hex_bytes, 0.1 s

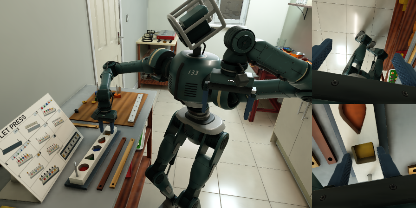R -246 679 970, 1 100 0, -98 1 19, 47. L 213 316 564, 0 100 0, -96 0 29, 110. Base. Camera 740, 1 47 88, 100 -3 0

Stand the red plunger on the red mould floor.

7ED82774580080080092E800800800800800800000800800800
